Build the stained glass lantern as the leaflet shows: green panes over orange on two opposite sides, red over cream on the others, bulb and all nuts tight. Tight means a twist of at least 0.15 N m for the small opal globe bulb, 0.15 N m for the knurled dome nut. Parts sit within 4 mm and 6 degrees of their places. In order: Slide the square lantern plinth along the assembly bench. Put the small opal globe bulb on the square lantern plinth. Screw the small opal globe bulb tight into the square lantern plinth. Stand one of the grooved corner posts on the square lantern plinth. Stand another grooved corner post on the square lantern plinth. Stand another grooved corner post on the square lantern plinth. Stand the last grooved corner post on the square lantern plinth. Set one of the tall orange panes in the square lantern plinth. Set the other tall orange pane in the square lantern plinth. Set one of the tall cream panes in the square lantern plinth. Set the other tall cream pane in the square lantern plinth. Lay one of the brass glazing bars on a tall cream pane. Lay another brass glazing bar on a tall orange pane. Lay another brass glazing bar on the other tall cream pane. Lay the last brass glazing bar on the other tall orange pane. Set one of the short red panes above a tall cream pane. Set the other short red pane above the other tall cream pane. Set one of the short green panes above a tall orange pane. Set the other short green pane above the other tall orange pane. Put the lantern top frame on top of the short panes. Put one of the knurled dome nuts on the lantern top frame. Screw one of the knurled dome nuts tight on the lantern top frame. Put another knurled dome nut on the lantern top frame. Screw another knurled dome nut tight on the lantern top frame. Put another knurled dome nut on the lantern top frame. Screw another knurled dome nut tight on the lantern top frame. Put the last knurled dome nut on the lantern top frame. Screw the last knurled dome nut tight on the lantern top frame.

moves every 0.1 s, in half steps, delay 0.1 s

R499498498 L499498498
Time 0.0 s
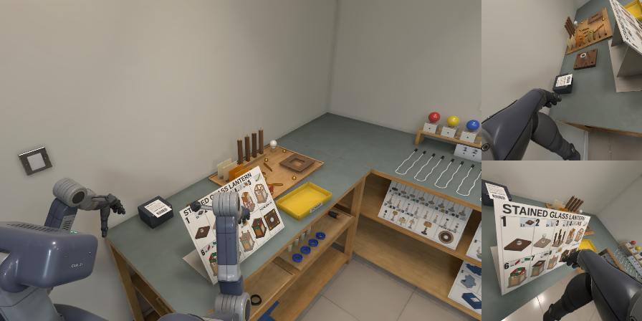C529 R484682450500600500517500599096t515488623i521606624m504606625r487607622l472604602e484699390 L380676461500600500483500402096t515512623i521394624m504394625r487393622l472396602e338688413

E490500
E466502
E433504
E402505
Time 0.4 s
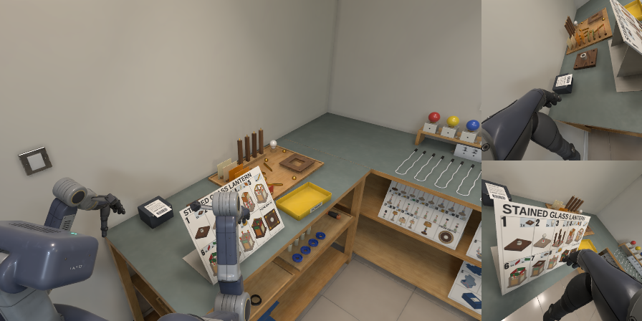C529 R484682450500600500517500599096t515488623i521606624m504606625r487607622l472604602e484699390 L380676461500600500483500402096t515512623i521394624m504394625r487393622l472396602e338688413

E383506
R501500497 E381506
E396505
E427504
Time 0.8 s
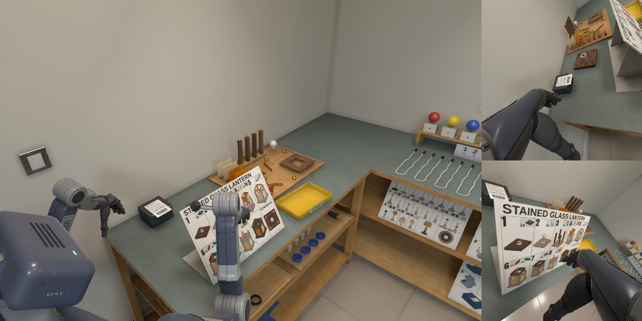C529 R484682450500600500517500599096t515488623i521606624m504606625r487607622l472604602e484699390 L380676461500600500483500402096t515512623i521394624m504394625r487393622l472396602e338688413

hold
hold
hold
hold
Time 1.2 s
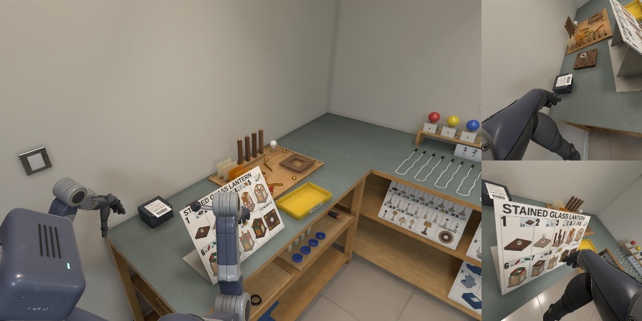C529 R484682450500600500517500599096t515488623i521606624m504606625r487607622l472604602e484699390 L380676461500600500483500402096t515512623i521394624m504394625r487393622l472396602e338688413

hold
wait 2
R498480499t500508501i500492501m500492500r500492500l500494503e554476495
R498460499t500512501i500488501m500488500r500488500l500491505e585452494
R505440496t500512501i500487501m500488500r500488500e587428498
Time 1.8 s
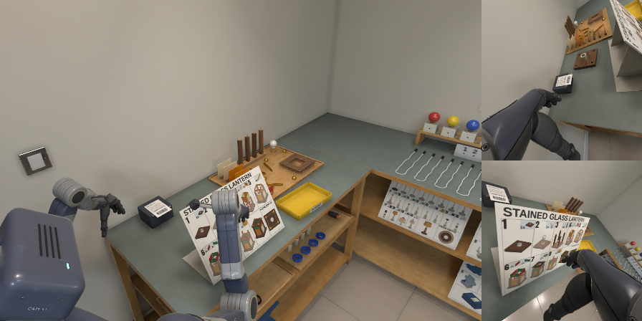C529 R484680450500600500517500599093t515493624i521600625m504602625r488602622l472601604e489697390 L380676461500600500483500402096t515512623i521394624m504394625r487393622l472396602e338688413

R502424497t500512500i500489500m500488500r500488500l501494503e578412502
R500422496t500512500i500489500m500488500r500488500l501491503e558408504
R499428497t500504500i500499500m500499500r500494500l501493502e541418501
R499444497t501515500i500493500m500496500r500495500l500492501e525438501
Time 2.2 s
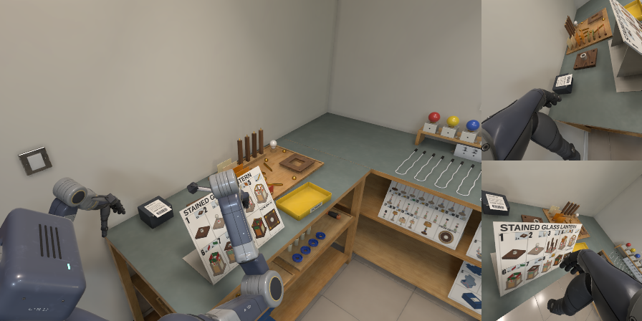C529 R484664450500600500517500599063t515508624i521585626m504586625r488586622l473590609e505679390 L380676461500600500483500402096t515512623i521394624m504394625r487393622l472396602e338688413

R499462497t500502500i500499500m500499500e510460503
R501480498t500514499i500492500m500494500e503480502
Rt499497500i500499500m500497500
hold
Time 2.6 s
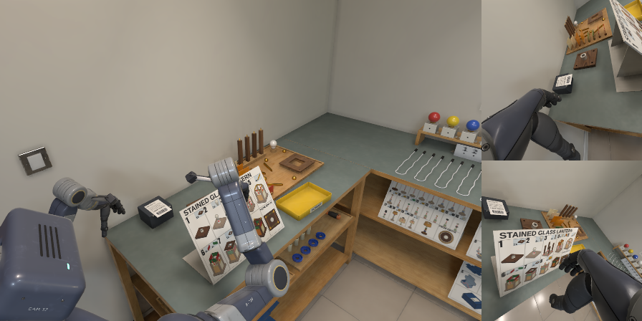C529 R484657450500600500517500599050t515517624i521581626m504584625r488583622l473584609e509669390 L380676461500600500483500402096t515512623i521394624m504394625r487393622l472396602e338688413

Rt500493500
hold
hold
R498498496
hold
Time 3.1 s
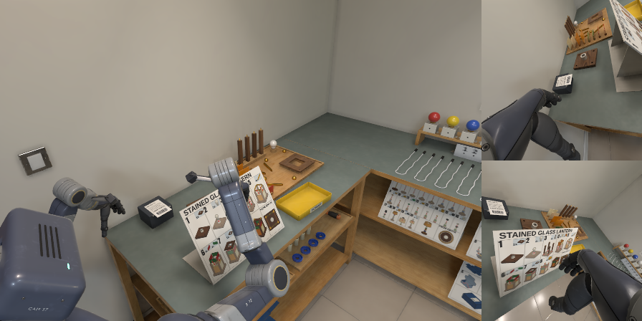C529 R484657450500600500517500599056t515511624i521582626m504583625r488583622l472584609e509669390 L380676461500600500483500402096t515512623i521394624m504394625r487393622l472396602e338688413

hold
hold
B500499501
B499497503
B499493506
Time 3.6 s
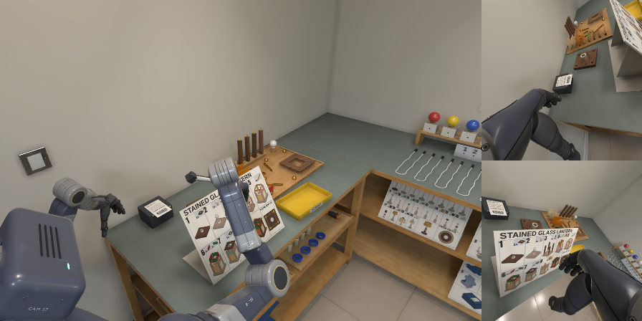C529 R484657450500600500517500599056t515511624i521582626m504583625r488583622l472584609e509669390 L380676461500600500483500401096t515512623i521394624m504394625r487393622l472396602e338688413

B499489509
B498485512
B497481515
B497478519
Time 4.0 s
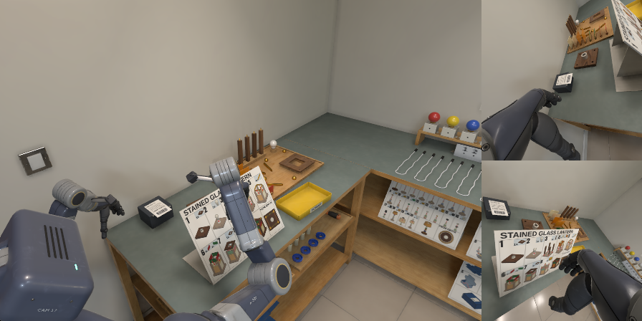C529 R485657450500600500514500599056t515511624i521582626m504583625r488583622l472584609e511669392 L381676459500600500485500401096t515512623i521394624m504394625r487393622l472396602e339688410

B496475522
B496471524
B496467527
B495464530
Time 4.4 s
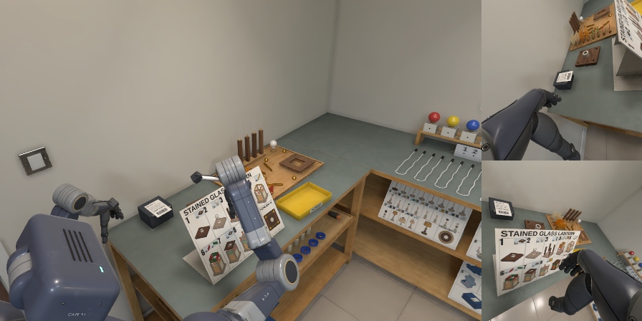C529 R487657452500600500508500600056t515511624i521582626m504583625r488583622l472584609e517669395 L382676453500600500492500400096t515512623i521394624m504394625r487393622l472396602e344688401

B495461533
B495458536
B494455538
B494452540
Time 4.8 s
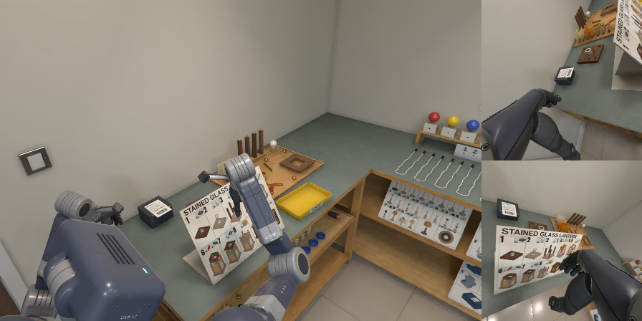C529 R490657454500600500498500600056t515511624i521582626m504583625r488583622l472584609e526669401 L386676445500600500502500400096t515512623i521394624m504394625r487393622l472396602e353688390

B494449543
B493446545
B493443547
B493441549
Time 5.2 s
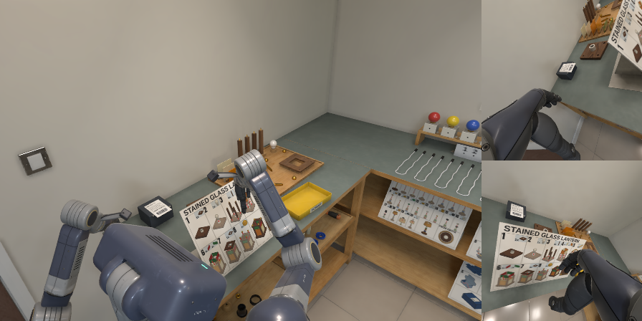C529 R493657457500600500485500599056t515511624i521582626m504583625r488583622l472584609e536669409 L392676435500600500515500401096t515512623i521394624m504394625r487393622l472396602e366688376

B493439551
B493437553
B493435555
B493434556
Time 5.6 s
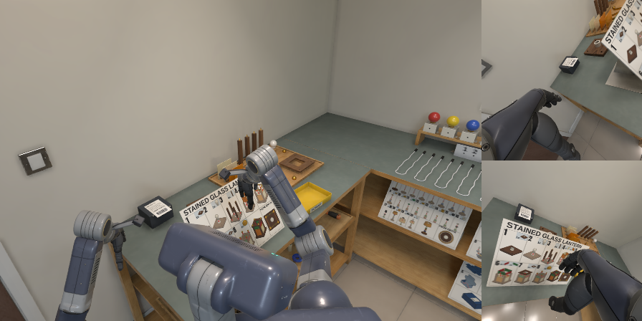C529 R497657462500600500469500595056t515511624i521582626m504583625r488583622l472584609e547669421 L400676424500600500530500405096t515512623i521394624m504394625r487393622l472396602e385688362

B493432557
B493430558
B492429560
B492428561
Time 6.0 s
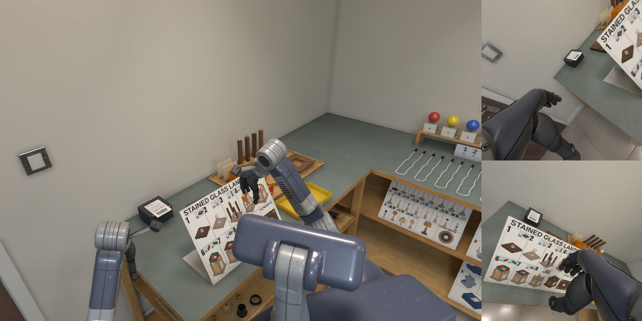C529 R500657468500600500453500588056t515511624i521582626m504583625r488583622l472584609e556669436 L411676413500600500547500412096t515512623i521394624m504394625r487393622l472396602e407688349

B493427561
B493426561
B492426562
B492426563
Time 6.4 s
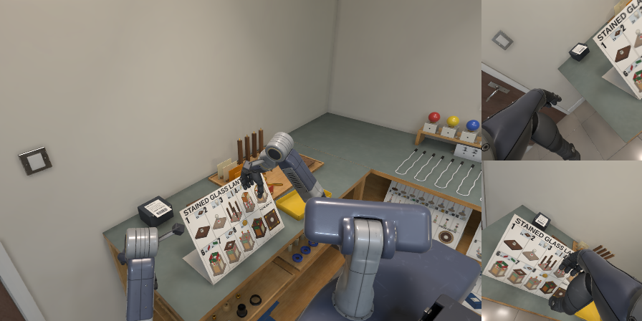C529 R502657474500600500439500579056t515511624i521582626m504583625r488583622l472584609e563669454 L424676405500600500561500420096t515512623i521394624m504394625r487393622l472396602e433688341

B492426563
B492425562
L502500500 B493426562
B493426562
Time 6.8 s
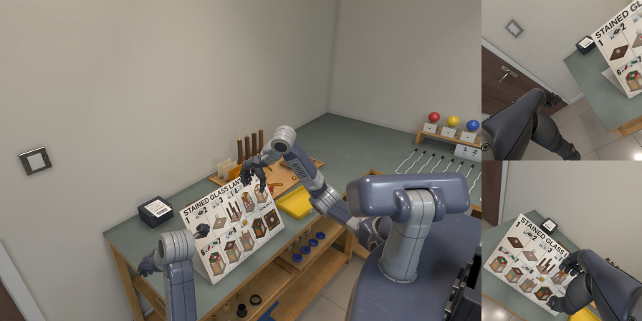C529 R503657482500600500423500564056t515511624i521582626m504583625r488583622l472584609e567669474 L441676398500600500576500435096t515512623i521394624m504394625r487393622l472396602e461688337

B492427561
B492428560
B493429559
B493430559
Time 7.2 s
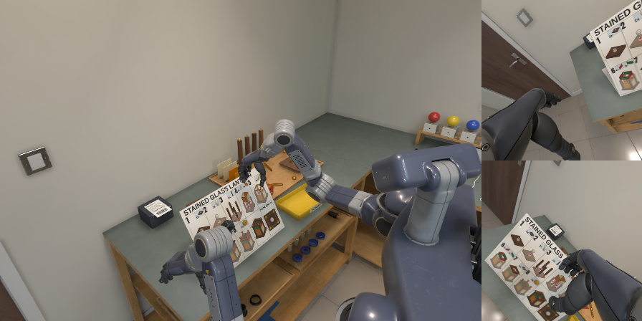C529 R503657489500600500414500551056t515511624i521582626m504583625r488583622l472584609e567669493 L456676396500600500586500449096t515512623i521394624m504394625r487393622l472396602e489688339

B493432558
B493433556
B492435554
B492437553
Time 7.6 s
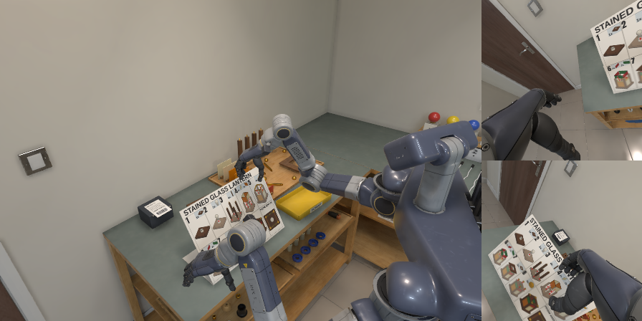C529 R501657496500600500405500532056t515511624i521582626m504583625r488583622l472584609e563669511 L473676396500600500595500467096t515512623i521394624m504394625r487393622l472396602e514688346

B493439551
B494441550
B494444548
B494446545
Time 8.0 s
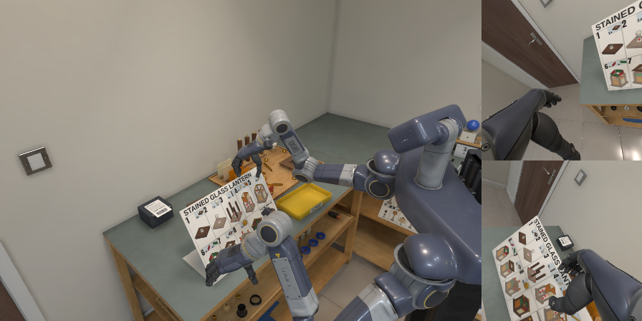C529 R498657502500600500401500517056t515511624i521582626m504583625r488583622l472584609e557669526 L487676398500600500599500483096t515512623i521394624m504394625r487393622l472396602e535688355

B494449542
B494452541
B494454539
B494457536
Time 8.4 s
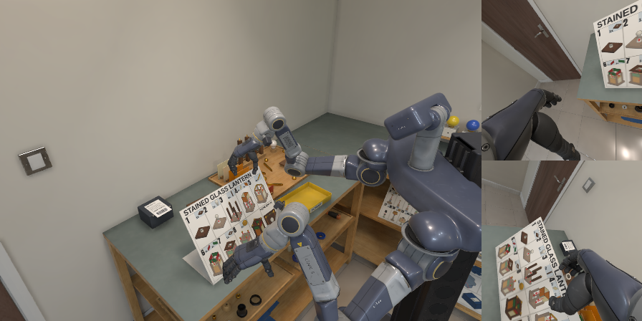C529 R495657506500600500400500503056t515511624i521582626m504583625r488583622l472584609e551669538 L498676402500600500600500496096t515512623i521394624m504394625r487393622l472396602e551688365

B495461533
B495464530
B495467527
B496471524
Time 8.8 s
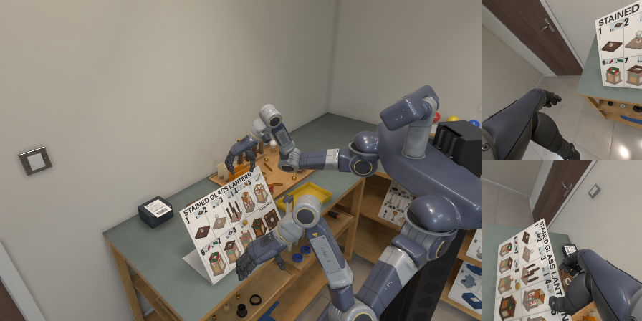C529 R493657509500600500400500494056t515511624i521582626m504583625r488583622l472584609e544669547 L506676405500600500600500506096t515512623i521394624m504394625r487393622l472396602e563688375

B497475522
B497478519
B497481516
B498485512
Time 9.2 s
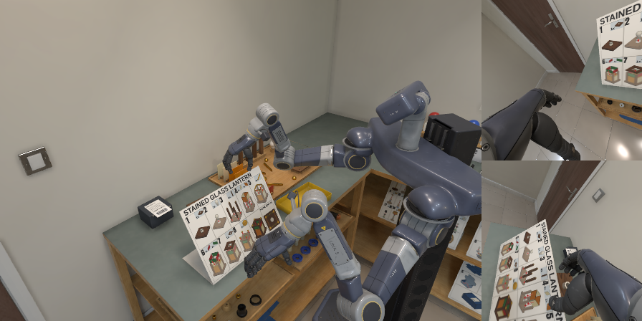C529 R491657511500600500401500486056t515511624i521582626m504583625r488583622l472584609e540669552 L512676409500600500599500513096t515512623i521394624m504394625r487393622l472396602e570688382

B498489509
B499493506
B499496503
hold
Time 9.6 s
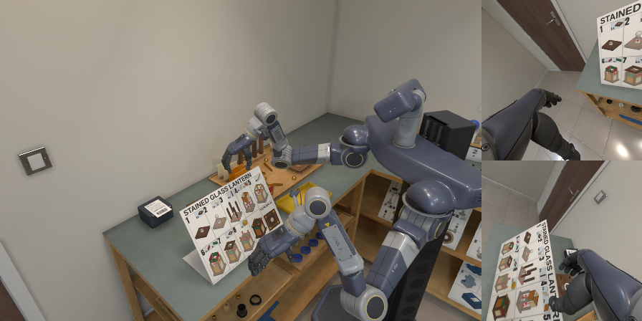C529 R490657512500600500401500483056t515511624i521582626m504583625r488583622l472584609e538669554 L514676410500600500599500516096t515512623i521394624m504394625r487393622l472396602e573688385

hold
hold
Rt500499500i500502500
Rt500494501i501509501m500504501r500492498l500498500
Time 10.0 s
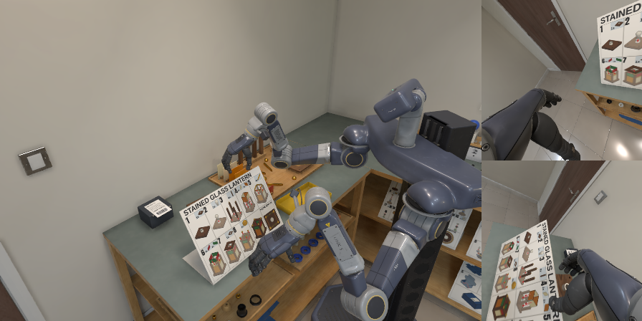C529 R490657512500600500401500483056t515511624i521582626m504583625r488583622l472584609e538669555 L514676410500600500599500517096t515512623i521394624m504394625r487393622l472396602e573688386

Rt500486501i502515501m501512501r500475488l502481498
Rt500480499i502520499m502519500r502460465l506459482
Rt500483498i502512498m502519499r503467452l506458460
Ri501508498l505477454
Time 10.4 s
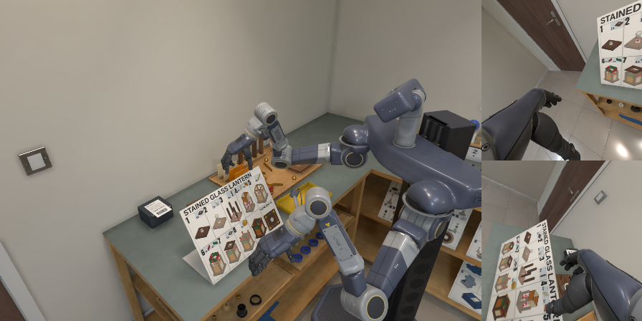C529 R490657512500600500401500483084t515497625i523598626m505594627r488556607l474562606e538669555 L514676410500600500599500517096t515512623i521394624m504394625r487393622l472396602e573688386

Rl501495470
Rl500501491
Rr500501495l500501497
Rt500502501i500499500m500499500
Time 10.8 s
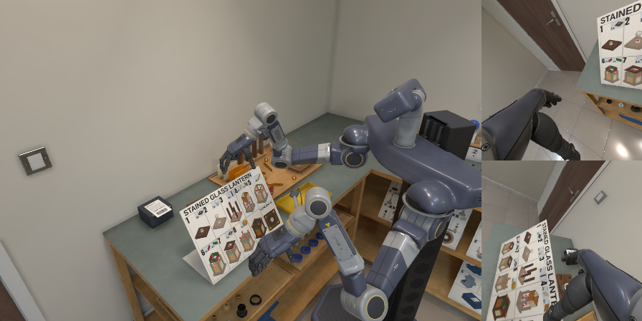C529 R490657512500600500401500483096t515488623i524606624m506606625r490539571l479538561e538669555 L514676410500600500599500517096t515512623i521394624m504394625r487393622l472396602e573688386

R495502510t500514502i500491501m500491500e503498510
R481508524500498500500t500516501i500488501m500488500e510496531
R465522540500494500500t500513501i500487501m500488500e518496550
R453540556500492500500t500506500i500488500m500488500e525506555
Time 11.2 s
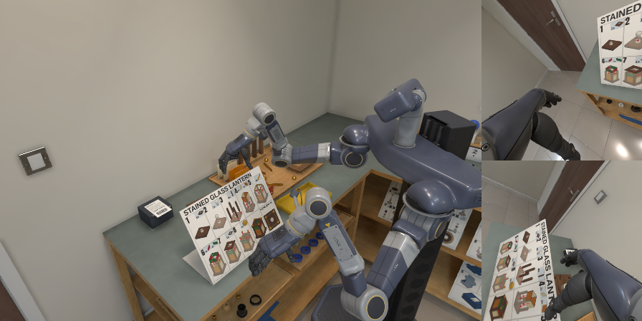C529 R488658514500600500402500483085t515497624i524597625m506599625r490540566l479539559e539669558 L514676410500600500599500517096t515512623i521394624m504394625r487393622l472396602e573688386

R445556568498492501500i500489500m500488500
R437568574498492501500t500501498i500497500m500495500
R434578574500492500500t500507499i500497500m500495500
R437582571501492502500t500504500i500497500
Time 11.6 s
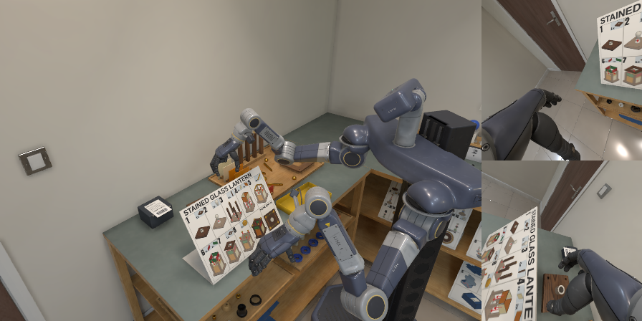C529 R475670528501600500403501476065t515504625i524584626m506585625r490540566l479539559e544673567 L514676410500600500599500517096t515512623i521394624m504394625r487393622l472396602e573688386

R440584569500492503500t501514499i499490499m500491498r500500497l500500498
R442588567500492503500t500502500i500499500m500499500r499500500l501500500
R446594564500492503500t501514498i500495499m500495499r500500499l500500499
R451598557501492502500t500496500i501504500m500503501r500500501l500500501
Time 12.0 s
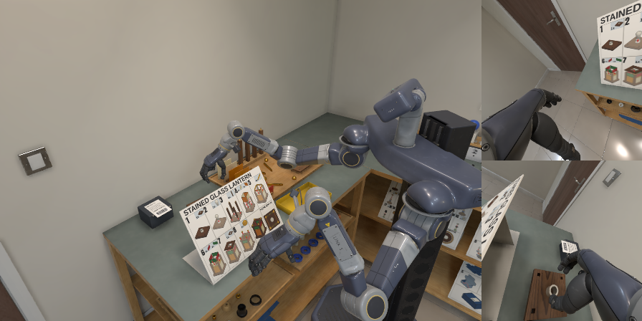C529 R461689543501600500405501470048t515515624i523578625m506579624r490540565l479539558e547680569 L514676410500600500599500517096t515512623i521394624m504394625r487393622l472396602e573688386

R461594543501494502500r500500501l500500501
R472586529
R486568517501498502500i500502500
R495546507
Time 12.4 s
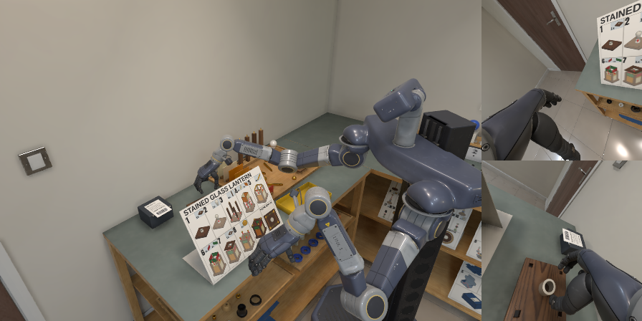C529 R451710553501600500406501466054t515512624i524581625m506582625r490540566l479539559e547684567 L514676410500600500599500517096t515512623i521394624m504394625r487393622l472396602e573688386

R500524500
hold
hold
hold
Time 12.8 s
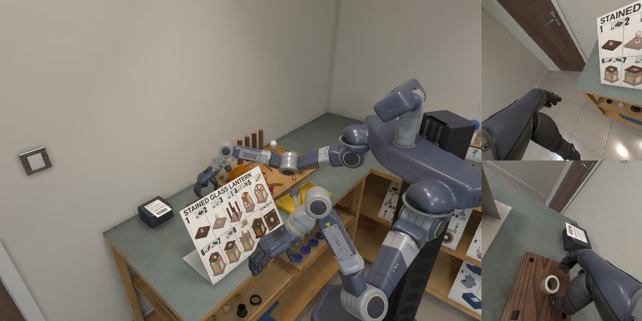C529 R450717554500600500406500466056t515511624i524582625m506582625r490540566l479539560e548686566 L514676410500600500599500517096t515512623i521394624m504394625r487393622l472396602e573688386

hold
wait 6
R500514497498500501500
R500530497
R502536499
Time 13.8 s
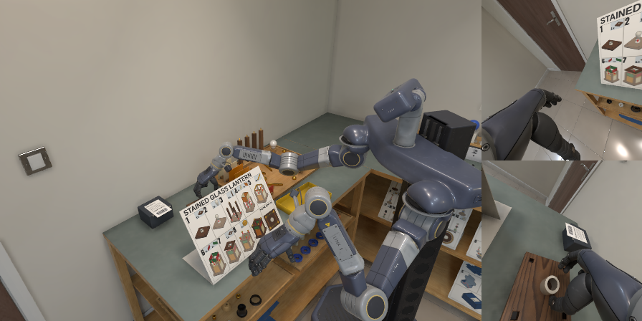C529 R450718554500600500406500466056t515511624i524582625m506582625r490540566l479539560e548687566 L514676410500600500599500517096t515512623i521394624m504394625r487393622l472396602e573688386

R503532500t500505500i500496500m500496500
R503528500t500513500i500488500m500488500
R502522499i500488500m500488500
R503514497t500507500m500493500
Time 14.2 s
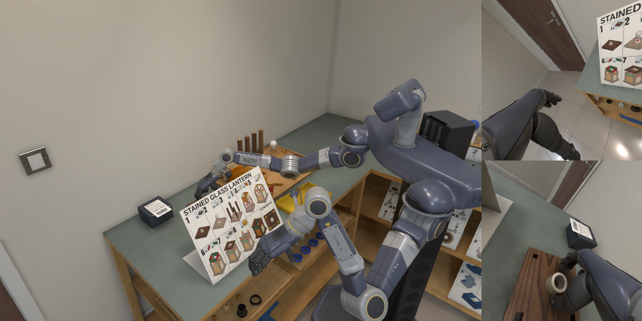C529 R450726554500600500406500466046t515516624i524578625m506577626r490540566l479539560e549690565 L514676410500600500599500517096t515512623i521394624m504394625r487393622l472396602e573688386

Rt500504499i499499500m500499499r500500499l500500499
Rt501513497i499497499m500495498r500500497l500500498
R503498500t502521494i499493498m500491496l501500497
Ri499492498r500500497
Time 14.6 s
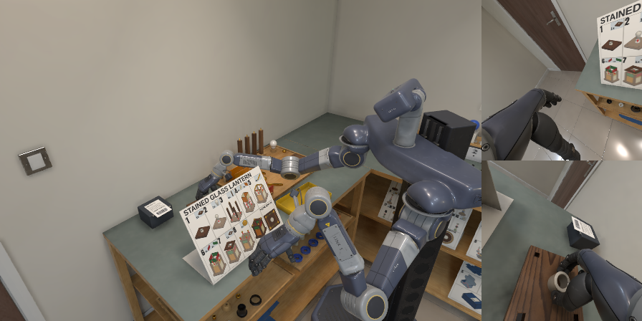C529 R450728554500600500406500466035t515522624i523571625m506572625r490540565l478539559e550691564 L514676410500600500599500517096t515512623i521394624m504394625r487393622l472396602e573688386

Rt501521495i499489498m500488497r500500497l501501497
Rm500488497r500500497
Ri499490498r500500497l500500498
Rt501522494r500500497l500500498
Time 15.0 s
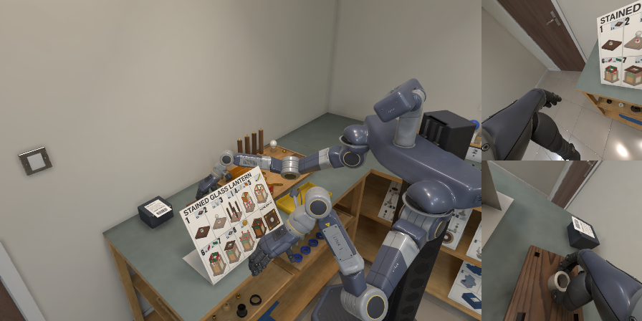C529 R450728554500600500406500466033t516523624i524570625m506571625r490540561l479540555e550691564 L514676410500600500599500517096t515512623i521394624m504394625r487393622l472396602e573688386

hold
Rr500501497l500501498
hold
hold
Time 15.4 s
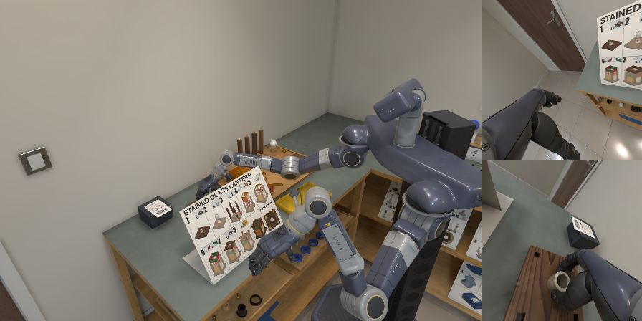C529 R450727554500600500406500466032t516523624i524570625m506571625r490540558l479540553e550691564 L514676410500600500599500517096t515512623i521394624m504394625r487393622l472396602e573688386

R502494506r500501499l500501499
R503490513
R504490523
R506490532t500521494r499502499
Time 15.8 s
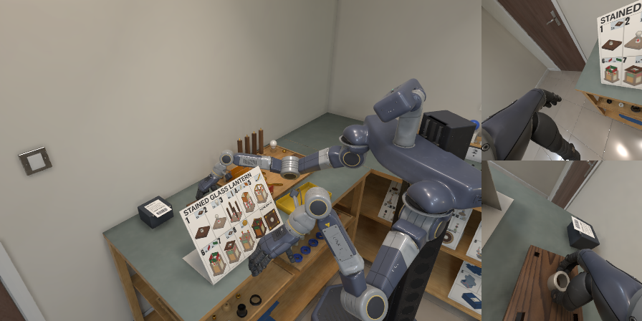C529 R450727554500600499406500465033t516523624i524570625m506571625r490541557l478541552e550691565 L514676410500600500599500517096t515512623i521394624m504394625r487393622l472396602e574688386

R506490535
R506492532
R507492530
R507492530
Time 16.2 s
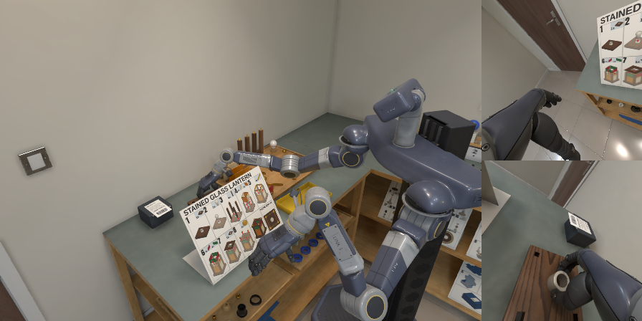C529 R450727560500600499406500465032t517523624i524571625m507571625r490543556l478542551e550690566 L514676410500600500599500517096t515512623i521394624m504394625r487393622l472396602e573688386

R505494525
R503498519
R503498513
R503498510
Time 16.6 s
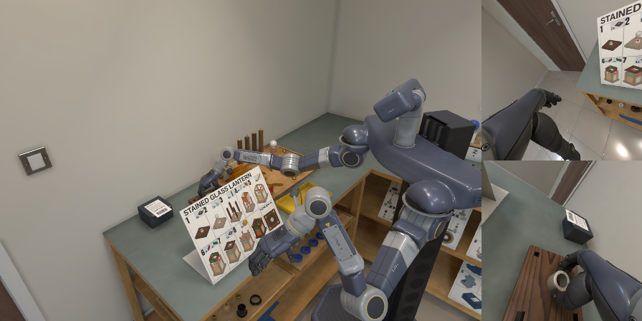C529 R451727564500600499406500465032t517523624i525571625m507571625r490543556l478542551e550689567 L514676410500600500599500517096t515512623i521394624m504394625r487393622l472396602e573688386

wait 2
Rt499510498i499494499m500494498
R504496507t500499500i500499500m500499500
Rt500498500i500501500m500501500
Rt500497500i500502500m500502500
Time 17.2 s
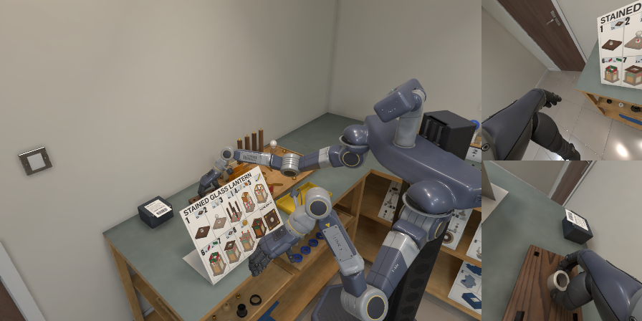C529 R451727565500600499406499465034t517523624i525572626m507572626r490543556l478542551e550689568 L514676410500600500599500517096t515512623i521394624m504394625r487393622l472396602e573688386

Rt500497500i499503500m500504500
R503494500t499492500i499506500m500508500r500499502l500499501
R503478500t499492500i499508499r501497503l500499504
R504460499t498494500i499506499r500499505l500499503
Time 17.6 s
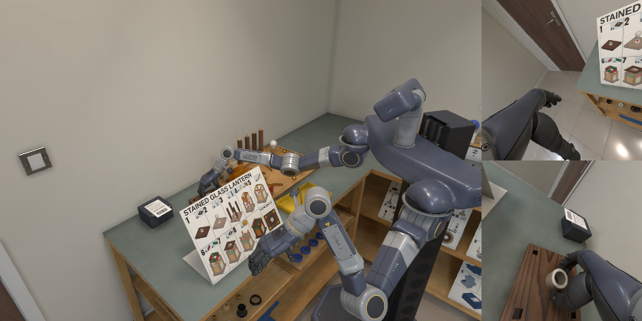C529 R451727566500600500406500466041t517520624i525576626m507575626r490543556l478542551e550689568 L514676411500600500599500516096t515512623i521394624m504394625r487393622l472396602e573688386

R513442497500504500500i499502499r500499503l501499505
R526430497500508500500i500499500r500500502l501499504e511494522
R551428496500516500500r500500502l500500503
R574434492500526500500r500500502l500500502
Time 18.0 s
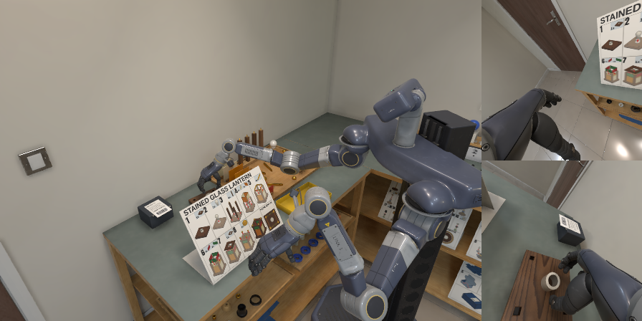C529 R454715566500600500405499468054t515513624i524582625m507581626r490541561l478540557e551687571 L514676410500600500599500517096t515512623i521394624m504394625r487393622l472396602e573688386

R596444490500534500500r500500502
R610452488499538498500r500500502
R619464489500540497500r500500502
R622472489500542497500r500500502l501499501e547536510
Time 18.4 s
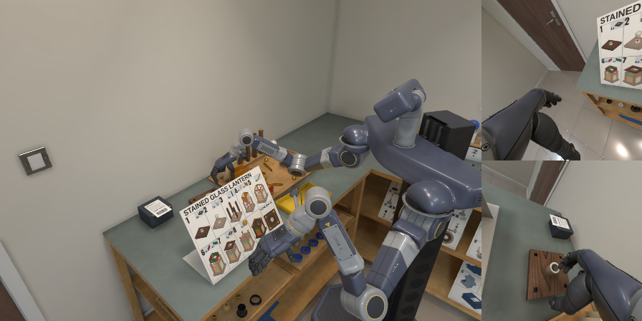C529 R473703564498600500400498492054t515513624i524581625m507581626r490541563l478540559e562697577 L514676410500600500599500517096t515512623i521394624m504394625r487393622l472396602e573688386

R622480489497542497500e544532505
R622486489499542496500r500499501e536530499
R609494489500538497500e529526494
R593498490500534497500r500500501e523522493
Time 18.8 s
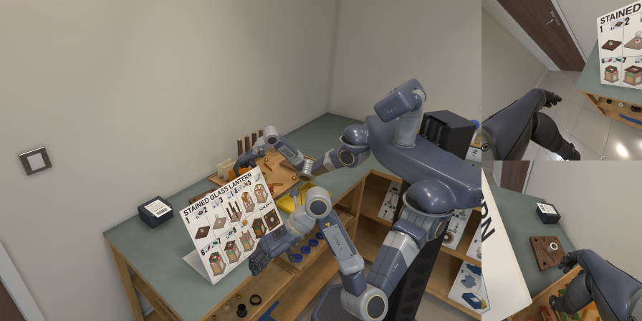C529 R496698563499600500402499520054t515513624i524581625m507581626r490541565l479539560e573705578 L514676410500600500599500516096t515512623i521394624m504394625r487393622l472396602e573688386

R584500492500530497500e536492530
R583506493500528497500e559456576
R583516496499528498500e569436585
R563522497497522497500e555454559
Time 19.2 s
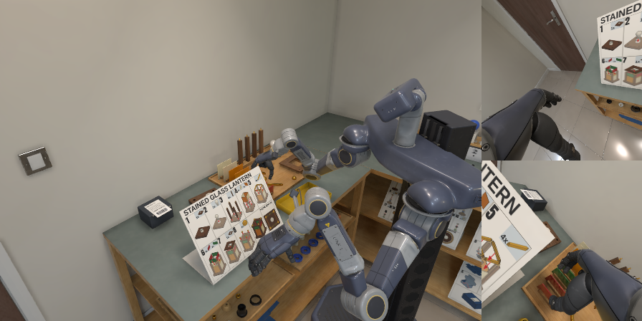C529 R519698561499600501411498546054t515513624i524581625m507581626r490540566l479539560e582704585 L514676410500600500599500516096t515512623i521394624m504394625r487393622l472396602e573688386

R537524498497512497500e536476527
R516516497e516490510
Re504496502
R502498499500500500500
